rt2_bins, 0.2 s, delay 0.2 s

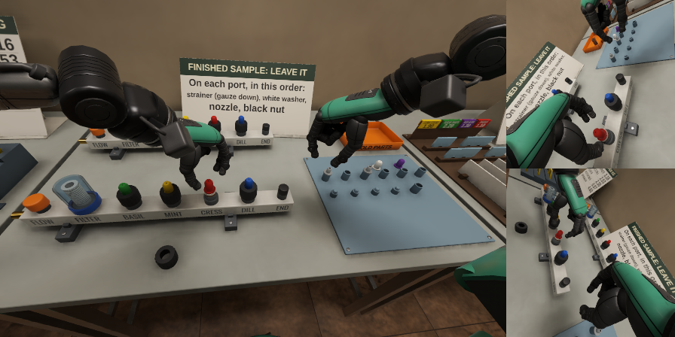R 370 -260 175, 0 0 -100, 82 57 0, 13, tips 15 27 124, 15 66 125, 6 44 74, -10 40 66, -22 39 60. L 425 -45 130, -1 -2 -100, -53 85 -1, 42, tips 15 -19 124, 24 -75 125, 7 -76 125, -10 -40 66, -21 -39 60. Base. Head -19 36. Camera 149 -29 408, 67 -26 -69, -32 -95 5

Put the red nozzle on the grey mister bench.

0 128 128 128 128 128 128 222 128 128 128 128 128 128 128 128 128 128 128 128 128 128 128 128 128 121 128 128 128 168 128 125 127 128 129 128 128 128 128 128 128 127 128 128 128 128 128 128 128 128
